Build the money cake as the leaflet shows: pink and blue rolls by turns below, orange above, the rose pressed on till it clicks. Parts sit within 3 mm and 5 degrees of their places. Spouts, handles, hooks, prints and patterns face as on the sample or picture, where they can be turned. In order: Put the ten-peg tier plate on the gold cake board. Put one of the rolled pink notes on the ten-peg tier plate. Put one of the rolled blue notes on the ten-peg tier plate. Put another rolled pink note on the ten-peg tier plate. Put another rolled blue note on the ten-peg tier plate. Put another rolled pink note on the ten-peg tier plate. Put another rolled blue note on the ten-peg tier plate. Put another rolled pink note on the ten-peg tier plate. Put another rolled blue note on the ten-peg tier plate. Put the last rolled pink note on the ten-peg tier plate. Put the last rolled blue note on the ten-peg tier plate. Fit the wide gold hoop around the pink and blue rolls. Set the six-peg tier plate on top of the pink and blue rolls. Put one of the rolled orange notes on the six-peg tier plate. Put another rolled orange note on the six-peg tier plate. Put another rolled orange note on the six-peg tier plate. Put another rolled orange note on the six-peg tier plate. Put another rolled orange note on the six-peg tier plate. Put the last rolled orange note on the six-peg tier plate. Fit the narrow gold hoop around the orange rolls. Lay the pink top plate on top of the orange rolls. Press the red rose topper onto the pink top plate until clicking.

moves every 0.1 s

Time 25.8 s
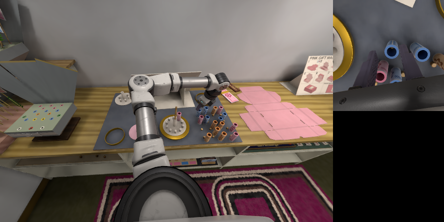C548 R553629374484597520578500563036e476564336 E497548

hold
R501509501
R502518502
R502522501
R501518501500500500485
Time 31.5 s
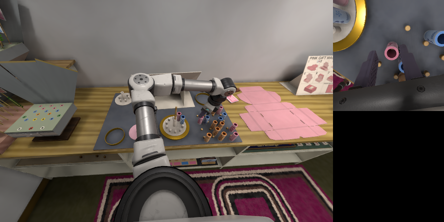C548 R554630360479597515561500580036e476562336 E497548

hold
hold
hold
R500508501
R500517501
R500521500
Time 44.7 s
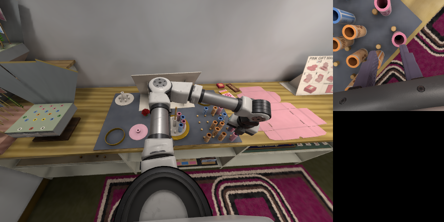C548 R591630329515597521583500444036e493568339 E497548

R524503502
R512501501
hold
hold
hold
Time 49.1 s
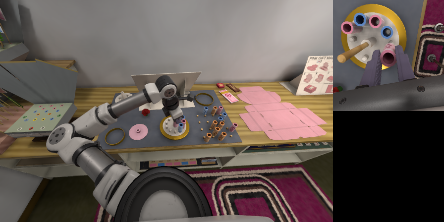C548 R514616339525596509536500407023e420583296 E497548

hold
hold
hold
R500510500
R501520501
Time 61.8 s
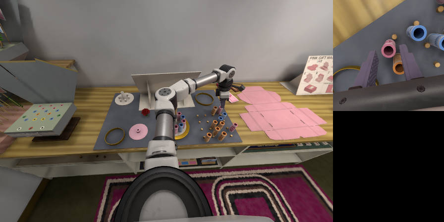C548 R593629380525596493472500404036e499580340 E497548

R502513501
R502519501
R501520500
R500515500500500500485
R500509500
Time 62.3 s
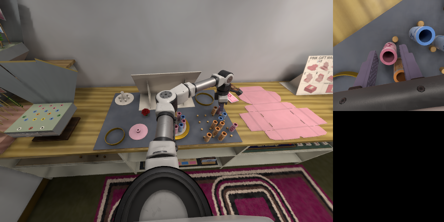C548 R594637380525596493472500404036e500584340 E497548

R500504500
R500502500
hold
hold
hold
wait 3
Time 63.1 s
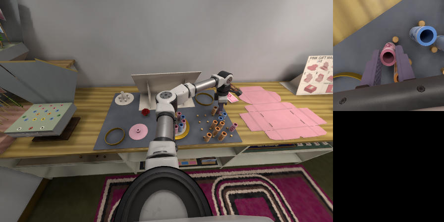C548 R594638380526596493472500404023e500585340 E497548

R500491500
R500479500
R500465500
R499458498
R494452492500501500500
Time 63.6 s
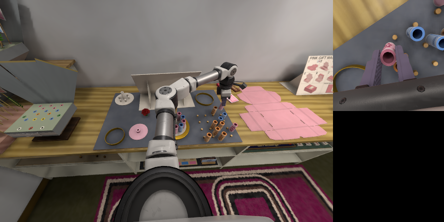C548 R594626379526596493472501404023e500578340 E497548

R488451484500503500500
R480457473500505500500
R474468463500507500500
R468481457500508500500e460500496
R466489454499509500500e459504494
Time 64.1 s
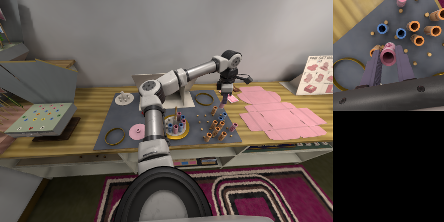C548 R581607363525597491462501408023e485571339 E497548

R465497452499509500500
R466501452499509500500
R466503451499509500500
R465504452499509501500
R463504453499509501500
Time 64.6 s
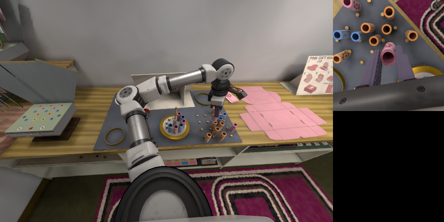C548 R563607339522597488448501414023e465574334 E497548

R461504456499509500500
R457505462499510500500
R452505470499510500500
R447506483499510500500
R444507495499510500500
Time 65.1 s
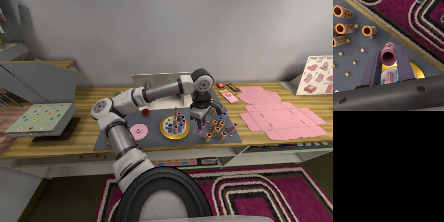C548 R539610324520597484435501424023e444580322 E497548

R444508510499509500500e459503463
R447508521499508501500e465495466
R450507529500507501500e472486470
R453508533500506500500e480491476
R455507534500505500500e483487479
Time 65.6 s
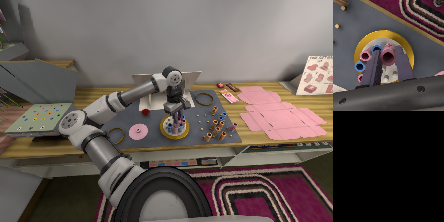C548 R513614337518596481426501433023e427578306 E497548

R458506531500505500500e488484483
R467505524500504501500
R478503517500503501500
R489501509
hold
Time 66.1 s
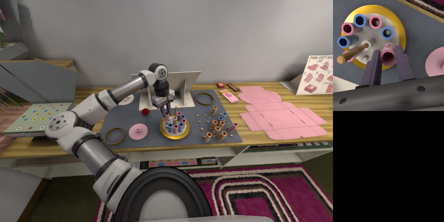C548 R501615347517596480422500437023e423574301 E497548

R500500500
hold
R500502501
R500510501
R499519501
R500527501
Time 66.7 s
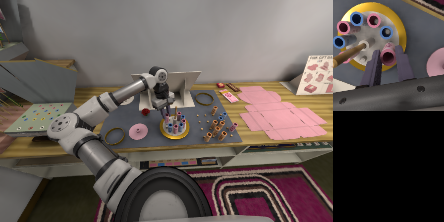C548 R501620347516597480422500437023e423576301 E497548

R500529501
R500526500
R500521500
R500517500
R500514500501500500509
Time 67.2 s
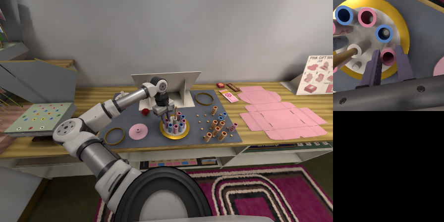C548 R501631347516597480422500437023e423582300 E497548

R500509500
hold
hold
hold
hold
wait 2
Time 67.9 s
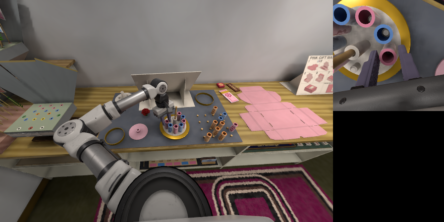C548 R501633347516597481422501437032e423584300 E497548

R500491500
R500482501500500500504
R502476504500501500500
R506478509
R513483522499503500500
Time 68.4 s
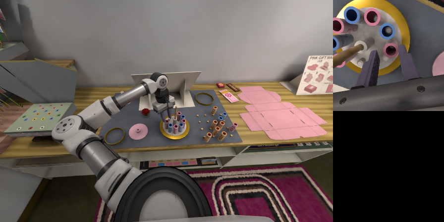C548 R502625349516597480422501438032e424579302 E497548

R520489534499504500500
R525494543500506500500
R527497546501506500500
R532500543501507500500
R537501538501508500500
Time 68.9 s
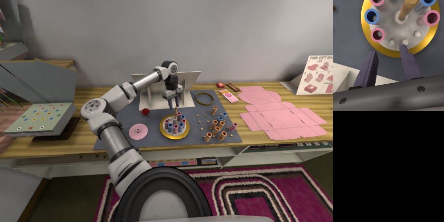C548 R515621369514597478416500446036e441576320 E497548

R545502527500509500500
R550502515500509500500
R553503503501510500500
R553503494501510500500
R553502486501509500500
